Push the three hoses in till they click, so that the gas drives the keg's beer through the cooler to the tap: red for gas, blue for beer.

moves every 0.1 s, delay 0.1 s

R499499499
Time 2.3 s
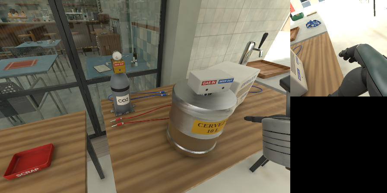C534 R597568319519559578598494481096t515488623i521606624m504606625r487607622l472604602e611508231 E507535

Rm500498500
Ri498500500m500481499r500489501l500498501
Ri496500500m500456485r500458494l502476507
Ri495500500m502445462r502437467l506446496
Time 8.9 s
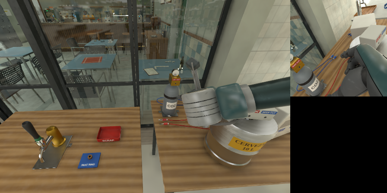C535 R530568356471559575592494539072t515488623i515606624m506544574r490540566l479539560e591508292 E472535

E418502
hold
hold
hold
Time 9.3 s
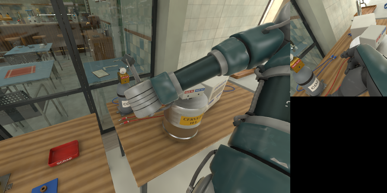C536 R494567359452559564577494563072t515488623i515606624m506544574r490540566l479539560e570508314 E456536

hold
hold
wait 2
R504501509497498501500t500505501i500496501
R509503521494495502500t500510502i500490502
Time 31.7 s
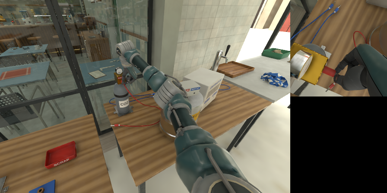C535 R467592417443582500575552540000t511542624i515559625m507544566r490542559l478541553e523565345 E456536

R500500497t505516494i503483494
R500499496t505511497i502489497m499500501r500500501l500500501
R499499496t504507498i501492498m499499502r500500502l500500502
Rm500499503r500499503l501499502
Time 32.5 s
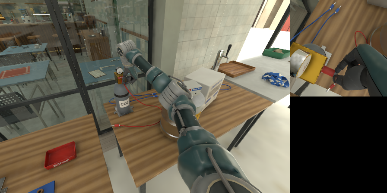C536 R469592415442582500575552541000t513541625i516559626m506544570r490541562l479540556e529566343 E456536

R499499498t502498499i500499499m500500502r500500502l500500502
Rt502489500i500505500m500499503r500499503
Rt501486500i499507500m500499503r500499503l500500502
Ri499507500m500500502r500500502
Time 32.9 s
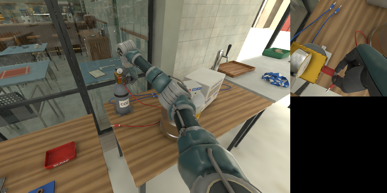C536 R469592415442582500575552541002t515535624i516562626m506543572r490540564l478539558e529566343 E456536

Rt500494500m500501502l500500501
Ri500501500l501500501
hold
hold
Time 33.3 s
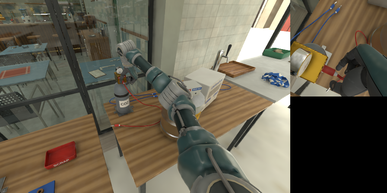C536 R469592415442582500574552541014t515527624i515567626m506544574r490540566l479539559e529566343 E456536

hold
R503495499
R508488499
R514481496
R518477492
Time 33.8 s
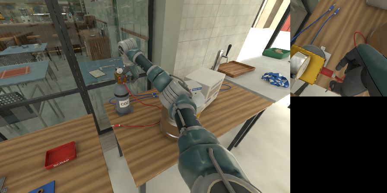C536 R471589415442582500575552541014t515527624i515567626m506544574r490540566l479539559e529565343 E456536

R519479489
R515484489
R510490492
hold
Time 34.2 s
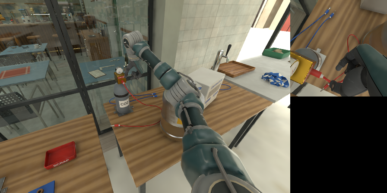C536 R478581412442582500575552541014t515527624i515567626m506544574r490540566l479539559e536563343 E456536

hold
hold
hold
R499494493501497502500
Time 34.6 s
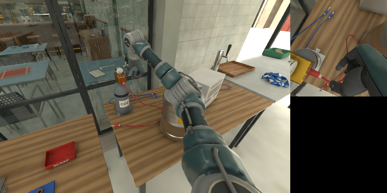C536 R478581411442582500575552541014t515527624i515567626m506544574r490540566l479539559e537563343 E456536

R497491489503494504500
R495493484505490506500
R493498480505487507500
R492503476505484508500
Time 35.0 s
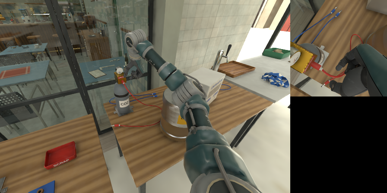C536 R476579406436577497564555553014t515527624i515567626m506544574r490540566l479539559e544566342 E456536

R491507474505483508500e525515493
R491512472504483507500e524515492
R490516471504483506500e523515491
R489521471504482505500e524512490
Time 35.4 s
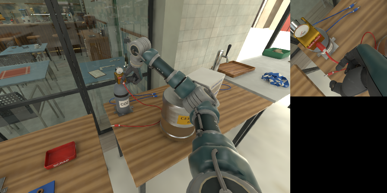C536 R472584394431571485543557570014t515527624i515567626m506544574r490540566l479539559e554572339 E456536

R489525471504482504500
R489531471504482503500
R489536472505482502500
R489541475508483500500
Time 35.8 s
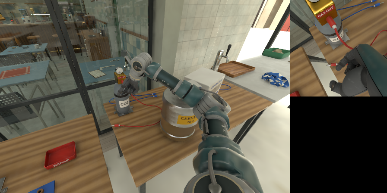C536 R468594384433569473523554581014t515527624i515567626m506544575r490540566l479539559e561575336 E456536

R489545479510484499500
R490549484513486498500
R491550491515489498500
R493549499516492499500
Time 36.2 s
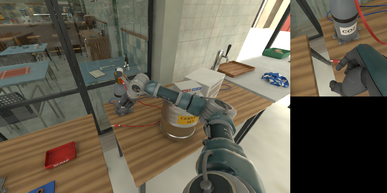C536 R464614376440575471505540591014t515527624i515567626m506544575r490540566l479539559e566579333 E456536

R494547505517494501500
R495544511517496502500
R495539514517497503500
R496533515515498504500
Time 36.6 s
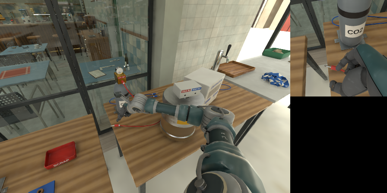C536 R461634380441579484496517598014t515527624i515567626m506544575r490540566l479539559e567585330 E456536

R497528514512498504500
R498523512509499504500
R498518508506500503500
R499510504
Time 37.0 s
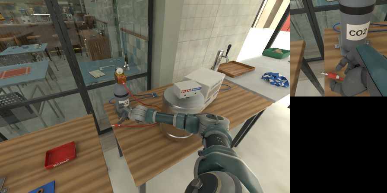C536 R460645386437577494493502600014t515527624i515567626m506544575r490540566l479539559e566593328 E456536

R499503500
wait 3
R500499499
R500499500
R500498500
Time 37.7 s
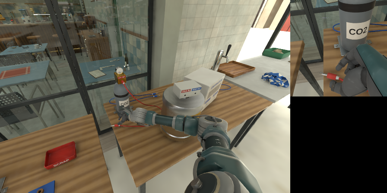C536 R460647387436577496493500600014t515527624i515567626m506544575r490540566l479539559e565595327 E456536

hold
R500499499
hold
hold
R497507502
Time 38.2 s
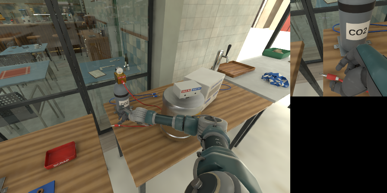C536 R460647388436577496493500600014t515527624i515567626m506544575r490540566l479539559e564595327 E456536

R494515505
R491522507
R490524508
R491522505
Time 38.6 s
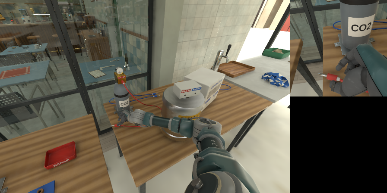C536 R456655391436577495493501600014t515527624i515567626m506544575r490540566l479539559e559600327 E456536

R493518502
R495514499
R496511498
R497506498
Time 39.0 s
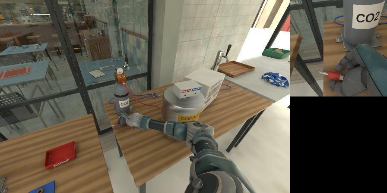C536 R454662391436577495493500600014t515527624i515567626m506544575r490540566l479539559e554604326 E456536

hold
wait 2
R502499498t500506500i500494500
R503499498
R503499499i501494500
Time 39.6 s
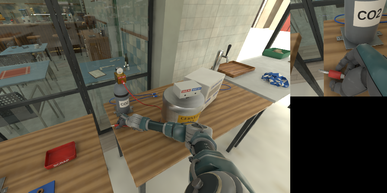C536 R454663391436577496493500600010t515529624i515564626m506544575r490540566l479539559e555604326 E456536

Rt500505500i501494500
Rt500504499i501494499
Rt501515495i502485494m500500497r500500498l500500498
Rt502525490i504476489r500500497
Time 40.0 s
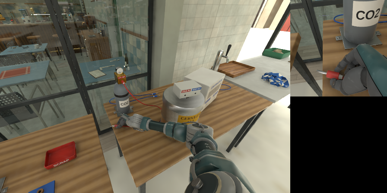C536 R455663392436577496493500600005t515532625i516560626m506544574r490540566l479539559e555604326 E456536

Rt503528488i505474487m500500497l501500497
Rt503528488i504473487m500500497r500500497
R500497498i503473487m500500497r500500497l501500498
R503491498m500500497l500500498
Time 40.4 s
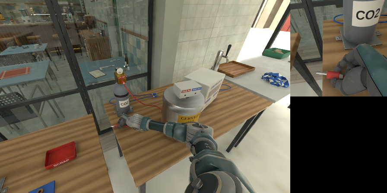C536 R455663392436577496493500600003t514534624i517559625m507544570r490540562l479539556e555604326 E456536

R507483499t505527488m500500497r500500497l500500498
R510475499
R510472499m500500497r500501497l500501498
R509475499
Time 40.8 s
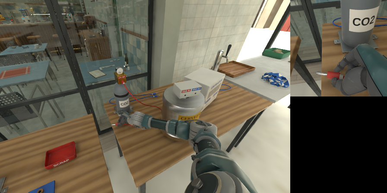C536 R457657392436577496494500600002t514534624i517559625m507544567r490540559l479540554e558600327 E456536

R507482499m500500497l500501498
R504490499r500501498
hold
hold
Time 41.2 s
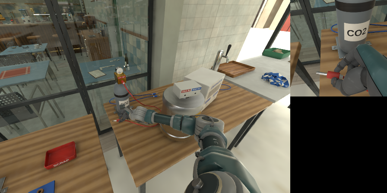C536 R460649392436577496494500600002t514534624i517559625m507544564r490541557l479541552e562595328 E456536

Rt506527489m500501499r499502499l500501499
hold
hold
R500500498
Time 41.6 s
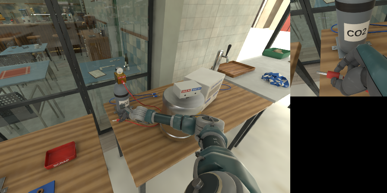C536 R460649392436577496493500600003t515534624i517559625m507545563r490543556l478542551e562595328 E456536

R500500497
hold
hold
hold
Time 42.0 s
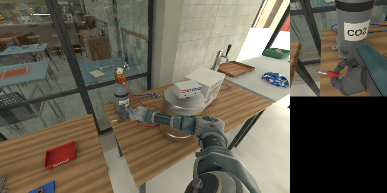C536 R460649392436577496493500600003t516534624i517559625m507545563r490543556l478542551e562595328 E456536

R502489494498501498500
R505478489496503496500
R511469481493505493500
R516465475490507491500
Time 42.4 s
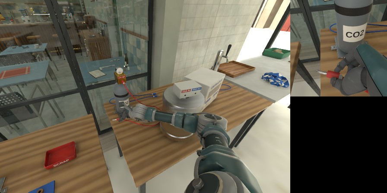C536 R462642388440580494498506600003t516534624i517559625m507545563r490543556l478542551e566591329 E456536

R521460474490509490500
R524457475490510490500
R526456477491511491500
R527455479492512492500
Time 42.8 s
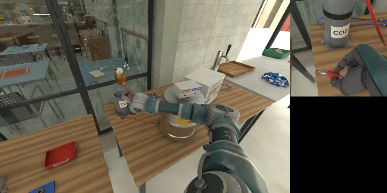C536 R472626378451586490514519597003t516534624i517559625m507545563r490543556l478542551e571580330 E456536

R528455481493512493500
R529455483494512494500
R531455485495512496500
R532456486496513496500
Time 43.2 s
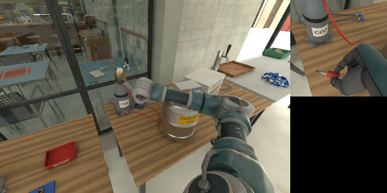C536 R485607372456590492532524591003t516534624i517559625m507545563r490543556l478542551e577570328 E456536

R533456487496513497500
R533457487497514497500
R535458487497514498500
R537459488498515499500
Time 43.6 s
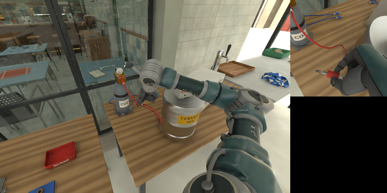C536 R497592368459591496549526584003t516534624i517559625m507545563r490543556l478542551e581563326 E456536

R539460488499515500500
R540462488500516500500
R542466488500517501500
R544470487501517502500
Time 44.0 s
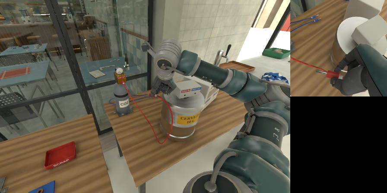C536 R516575363458591506568527568003t516534624i517559625m507545563r490543556l478542551e592550315 E456536

R546475486502517504500t505527488i504474488e530470452
R547482485503517505500
R546491485504517506500
R545499485504517507500
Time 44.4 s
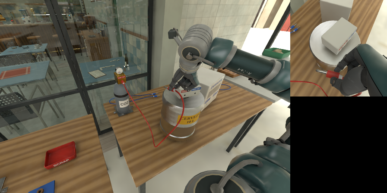C536 R535567359455587521581530551003t517534624i517559625m507545563r490543556l478542551e604539294 E456536

R543509484505516509500
R540518485505515510500
R534525486505513509500e514514445
R528528488505511509500e510519452
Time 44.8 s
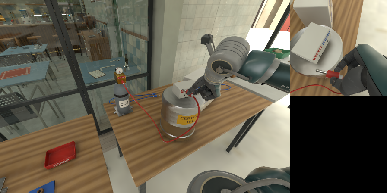C536 R550572355450579535585538536003t517534624i517559625m507545563r490543556l478542551e610539275 E456536

R520530490505508508500
R514529493504506507500
R508524499503505506500
R503518503501503504500
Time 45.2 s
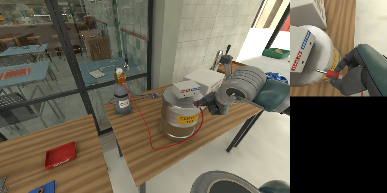C536 R559584352446570546584546529003t517534624i517559625m507545563r490543556l478542551e613546258 E456536

R499511504500501502500
hold
R499500500
R499499499
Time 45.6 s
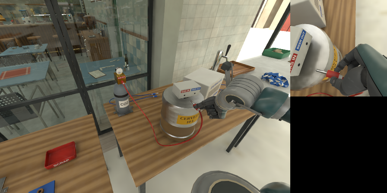C536 R559588353444568548583548528003t517534624i517559625m507545563r490543556l478542551e613548256 E456536

hold
hold
R498500500
R497500501
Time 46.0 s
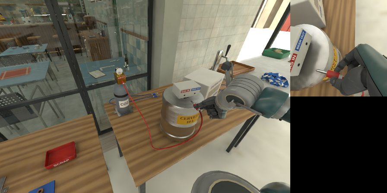C536 R559588353444568547583548528003t517534624i517559625m507545563r490543556l478542551e613548256 E456536

hold
hold
hold
hold
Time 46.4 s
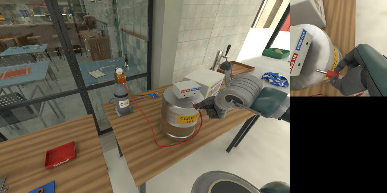C536 R559588353444568547583548528003t517534624i517559625m507545563r490543556l478542551e613548257 E456536

hold
hold
hold
hold
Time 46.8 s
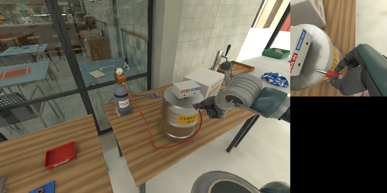C536 R559588353444568547583548528003t517534624i517559625m507545563r490543556l478542551e613548257 E456536

hold
hold
hold
hold
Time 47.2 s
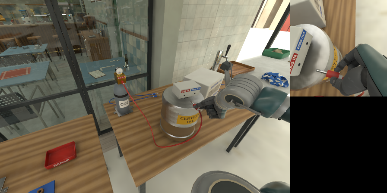C536 R559588353444568547583548528003t517534624i517559625m507545563r490543556l478542551e613548257 E456536

hold
hold
hold
hold
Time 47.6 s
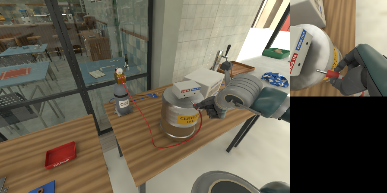C536 R559588353444568547583548528003t517534624i517559625m507545563r490543556l478542551e613548257 E456536

hold
hold
hold
hold
R496499509499500499500
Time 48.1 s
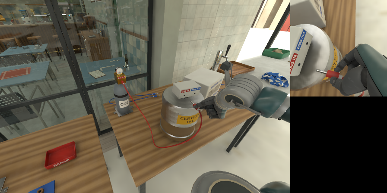C536 R559588353444568547583548528003t517534624i517559625m507545563r490543556l478542551e613548257 E456536

R493499519497499499500
R492499524496499499500
R492499521497499499500e498500529
R495499512
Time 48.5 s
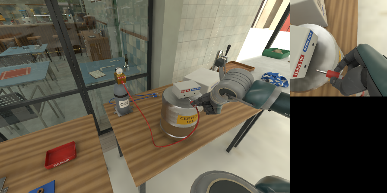C536 R557588359445570545583548527003t517534624i517559625m507545563r490543556l478542551e613546265 E456536

hold
hold
hold
hold
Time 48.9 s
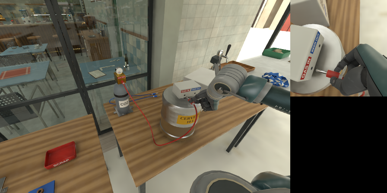C536 R556587362445571543583548527003t517534624i517559625m507545563r490543556l478542551e613547270 E456536

hold
hold
hold
hold
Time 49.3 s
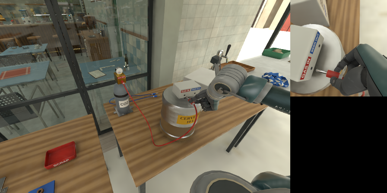C536 R556587362445571544583548527003t517534624i517559625m507545563r490543556l478542551e613547269 E456536

R497499503499500499500t503526489i504473487
R496498507498500499500
R496498510
R497499508
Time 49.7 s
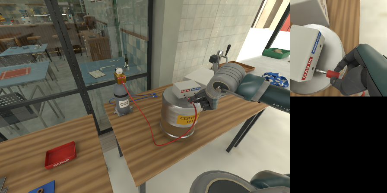C536 R556587364445572542584548526003t517534624i517559625m507545563r490543556l478542551e612546273 E456536

R497500504
hold
hold
R500499496
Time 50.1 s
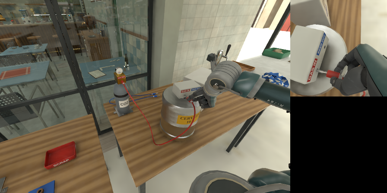C536 R555587366445572542584548526003t517534624i517559625m507545563r490543556l478542551e612546275 E456536

R501500492
R502500490
R501500491
R500500494
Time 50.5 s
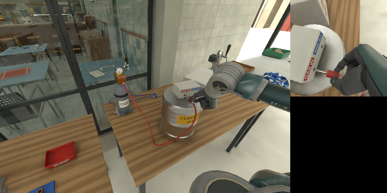C536 R556587363445572542584548526003t517534624i517559625m507545563r490543556l478542551e612546271 E456536

hold
hold
hold
R498501504
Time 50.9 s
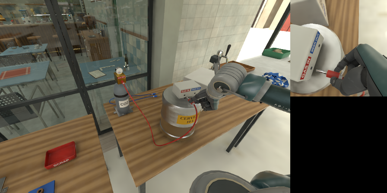C536 R556587362445572542584548526003t517534624i517559625m507545563r490543556l478542551e612546270 E456536

R497502508
R496502509
R496500508
hold
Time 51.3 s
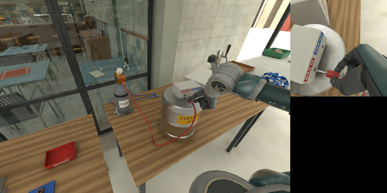C536 R555588366445572542584548526003t517534624i517559625m507545563r490543556l478542551e612546274 E456536

hold
hold
hold
R499500500
R498500501t505532485i506467482
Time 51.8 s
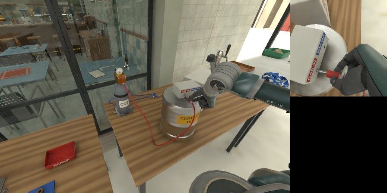C536 R555588366445572542584548526003t517534624i517559625m507545563r490543556l478542551e612546275 E456536

R497500503t505534483i507465480
R497499505
R496499506
R496499507
